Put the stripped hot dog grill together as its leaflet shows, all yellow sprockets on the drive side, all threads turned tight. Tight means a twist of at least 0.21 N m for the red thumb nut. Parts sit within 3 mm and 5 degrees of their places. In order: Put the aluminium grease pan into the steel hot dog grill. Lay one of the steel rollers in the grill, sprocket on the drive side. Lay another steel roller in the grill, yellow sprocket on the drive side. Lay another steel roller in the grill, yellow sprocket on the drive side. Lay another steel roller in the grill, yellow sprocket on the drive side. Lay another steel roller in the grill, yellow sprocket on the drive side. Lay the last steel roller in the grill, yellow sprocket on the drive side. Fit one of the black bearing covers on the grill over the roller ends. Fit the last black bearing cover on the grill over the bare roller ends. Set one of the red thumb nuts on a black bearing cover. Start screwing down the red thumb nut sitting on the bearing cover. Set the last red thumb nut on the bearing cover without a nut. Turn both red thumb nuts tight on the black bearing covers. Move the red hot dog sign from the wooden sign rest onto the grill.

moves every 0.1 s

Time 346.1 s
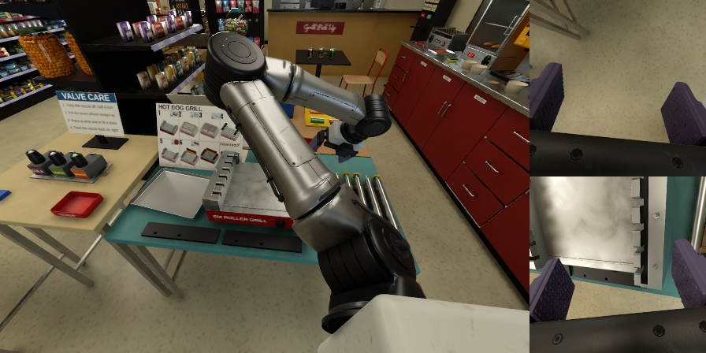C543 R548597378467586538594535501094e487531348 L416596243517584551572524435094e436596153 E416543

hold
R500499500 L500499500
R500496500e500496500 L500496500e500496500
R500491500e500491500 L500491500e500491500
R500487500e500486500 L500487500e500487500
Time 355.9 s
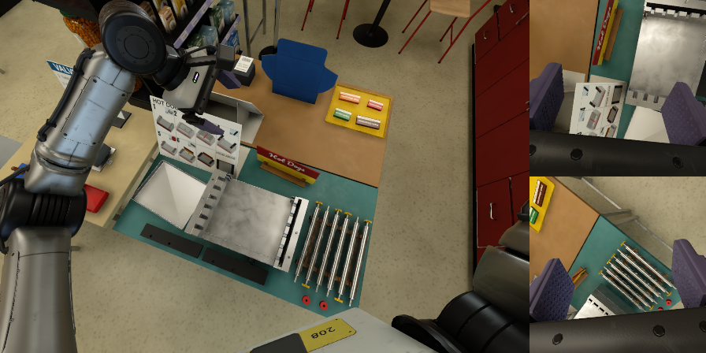C569 R659587249524589539542526413094e606525299 L482587320554584504469524408094e407587266 E483569

R502495494493498497500e498514508
R502495493492497497500e497514509
R502494493491497496500e496514508
R502493492490497495500e496516509
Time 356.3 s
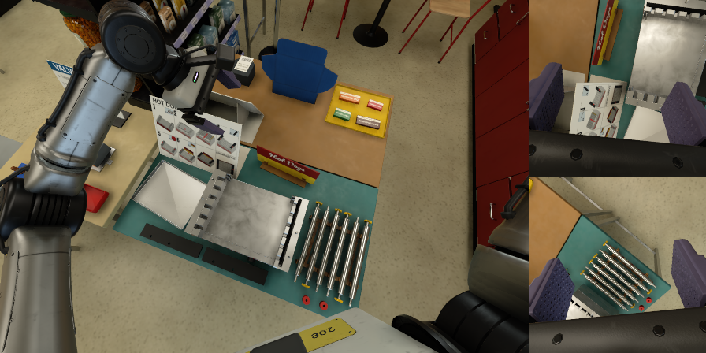C569 R659585247527591530546515412094e605531302 L482587320554584504469524408094e407587266 E483569

R502492492489497495500e496518509
R502491492489496496500e497519509
R502490492488496496500e497521509
R502489492487496495500e496522509
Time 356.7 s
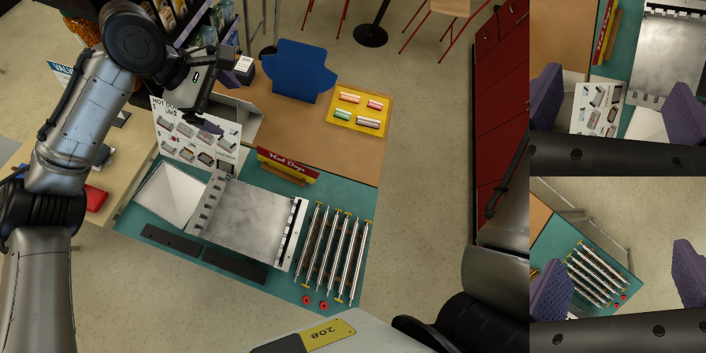C569 R660580243533593514552495415094e603539306 L482587320554584504469524408094e407587266 E483569

R501488493486495495500e496525509
R501487493485495495500e496527509
R501486493484495495500e497530508
R500484494483495495500e496530507
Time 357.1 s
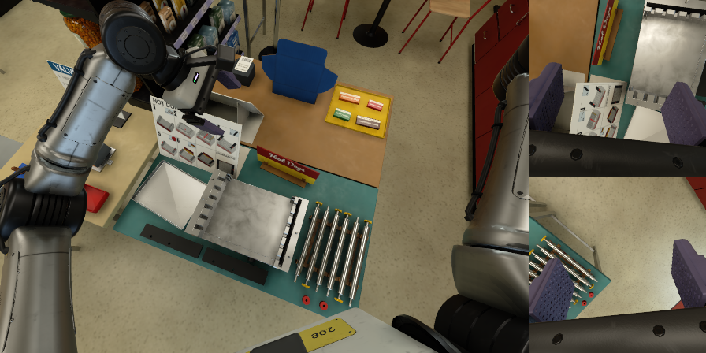C569 R661576240539592498556475421094e602551310 L482587320554584504469524408094e407587266 E483569

R500483495483495495500e498532505
R500482497482494495500e498533504
R499482498481494496500e497535504
R497481500480494496500e499536500
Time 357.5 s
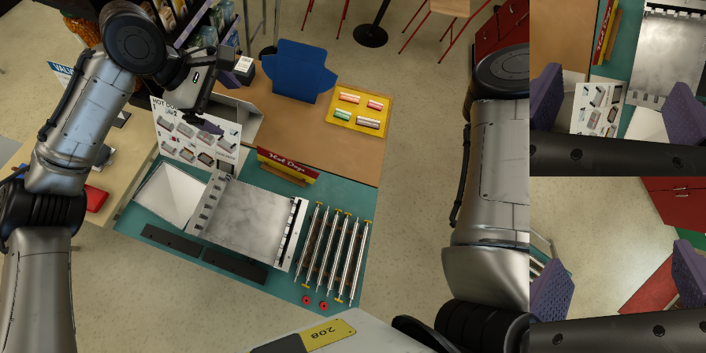C569 R660568239546586478559451436094e600564311 L482587320554584504469524408094e407587266 E483569

R497481501480494496500e500538499
R497480502479494496500e499536498
R496481505478494496500e500540495
R494481507478495496500e500541493
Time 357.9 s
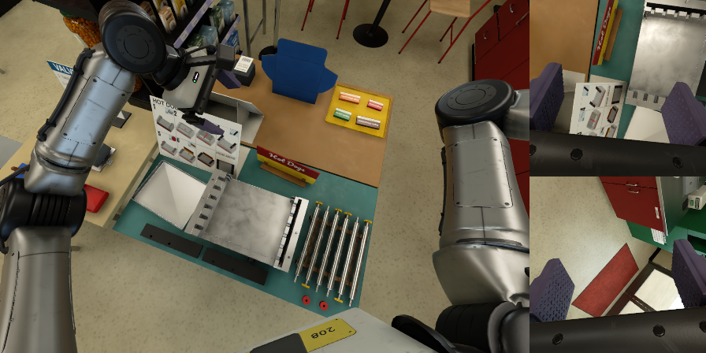C569 R658558240555570455560429463094e600580310 L482587320554584504469524408094e407587266 E483569

R493481509477495497500e502540490
R493482511476495497500e502541488
R492483513475495497500e503542485
R490484515475496498500e504541482
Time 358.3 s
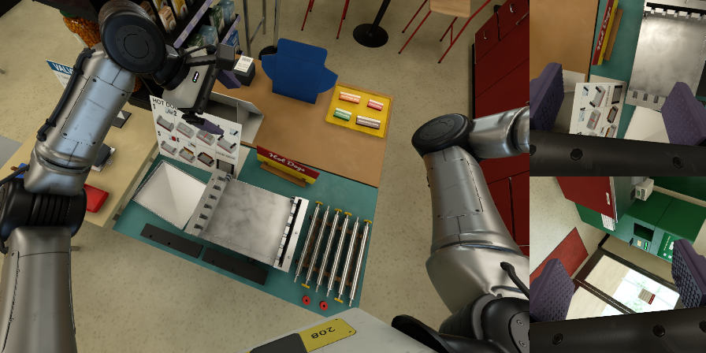C569 R655551245562548438558419495094e601598306 L482587320554584504469524408094e407587266 E483569

R489485517475496498500e505540479
R489488519474497498500e505539476
R488491521474497498500e506539474
R487493522473498498500e507537471
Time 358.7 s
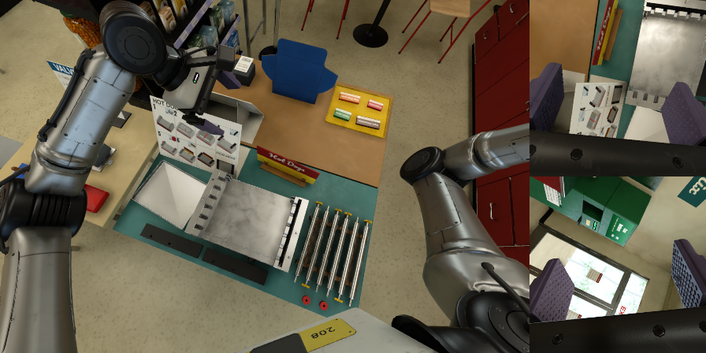C569 R650546254566520428555422529094e603615296 L482587320554584504469524408094e407587266 E483569

R486496523473499498500e508536468
R486498524473499498500e509533465
R485501525472500498500e511531462
R485503526472501497500e512528460
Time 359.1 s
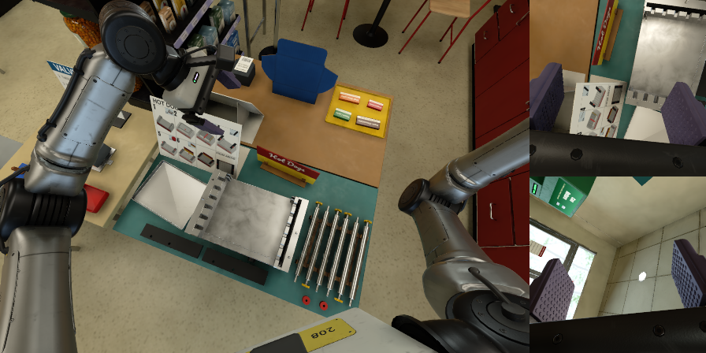C569 R643546264567487427553438559094e607629281 L482587320554584504469524408094e407587266 E483569

R484504527472502495500e514524459
R483503529473503491500e517519457
R481504532473504486500e520514456
R479506536472505481500e522509456
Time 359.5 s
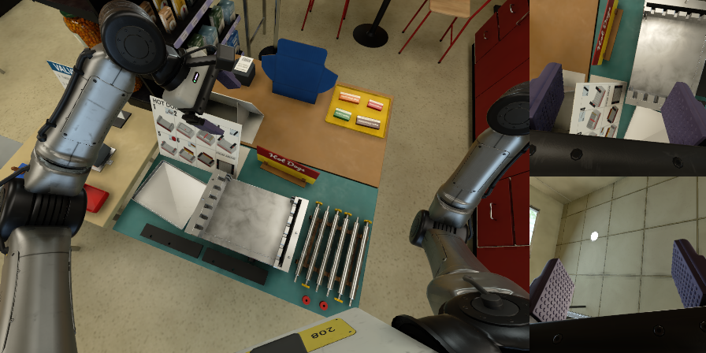C569 R635548277558449436548458577094e614638263 L482587320554584504469524408094e407587266 E483569

R476509541472504477500e525503456
R473514546472502472500e528497457
R471521550471499469500e529491459
R469532552469496467500
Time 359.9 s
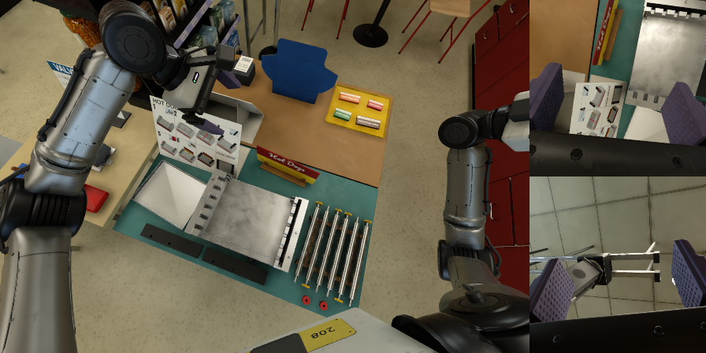C569 R624555297527410466536477590094e625637245 L482587320554584504469524408094e407587266 E483569

R467545553466494466500
R460562556461490463500
R447580560453484461500e529474476
R434582558452481464500e522477492
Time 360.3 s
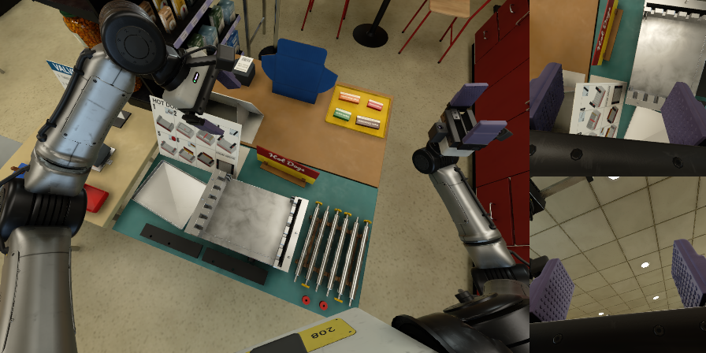C569 R604584321475406524516521596094e638628232 L482587319554584504469524408094e407587266 E483569

R427568548458483470500e514482510
R427546538467486476500e508486521
R429532529473488480500
R432523521477490482500
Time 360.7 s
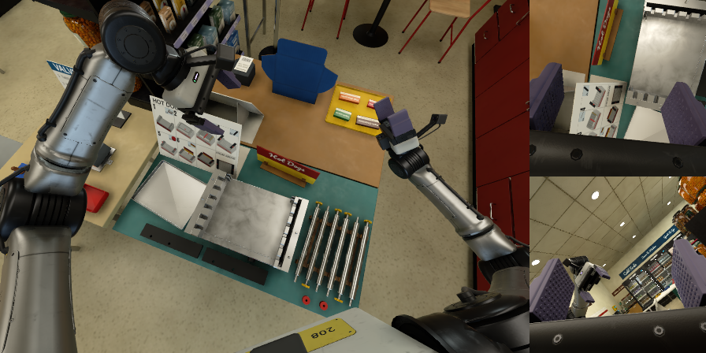C569 R574603335440439552512558581094e641623239 L482587320554584504469524408094e407587266 E483569

R436519515480491481500
R442518510482492481500
R448519505484494480500
R454520501486495479500
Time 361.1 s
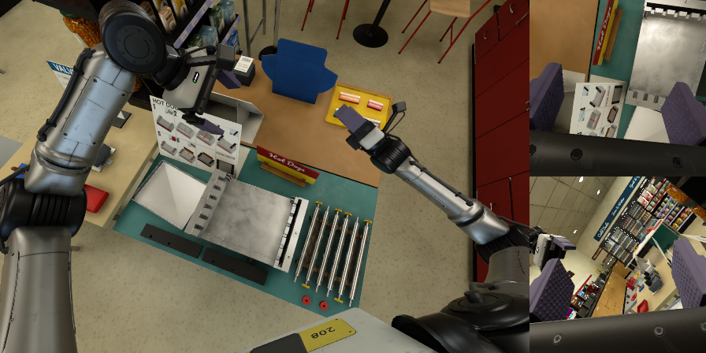C569 R550612338423472557522571566094e640620250 L482587320554584504469524408094e407587266 E483569

R461521497487496479500
R469521496488498479500
R475522494489499478500
R482522492490499478500
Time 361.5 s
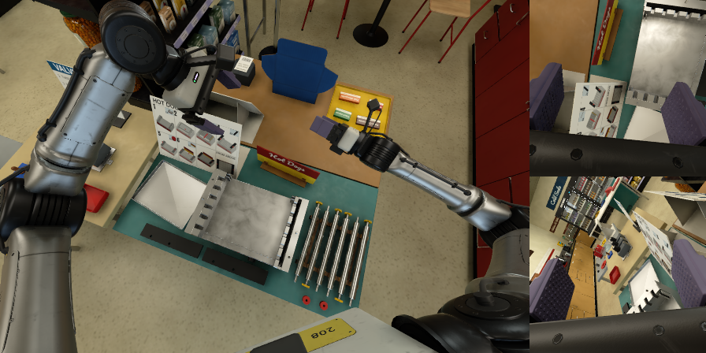C569 R538621337417502556540572556094e640614260 L482587319554584504469524408094e407587266 E483569

R489522492491500479500
R495522491492501479500
R499521491493502480500
R504519491494503481500e501486511
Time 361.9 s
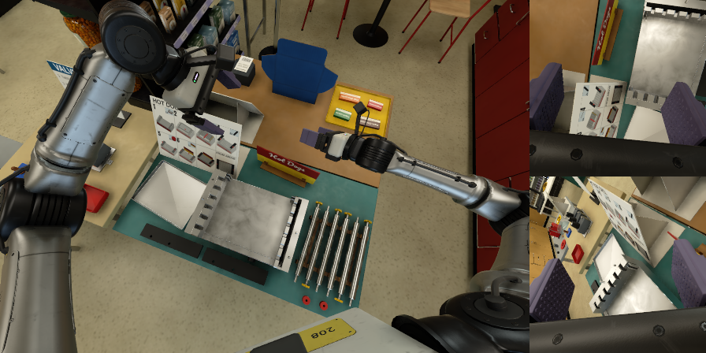C569 R536631332425536556564561546094e641607266 L482587320554584504469524408094e407587266 E483569

R507518491495504481500e502485510
R511516492496504481500e502485509
R513514493496504482500e502486508
R516513493496504483500e502486507
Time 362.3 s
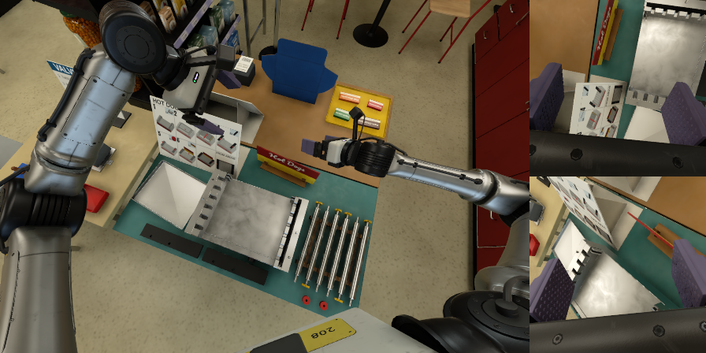C569 R540637329440556557580546540094e642601270 L482587320554584504469524408094e407587266 E483569

R517510493497504485500e502487505
R517509494498505485500e502489505
R517507494498505486500e502490504
R517506494498505487500e502491503
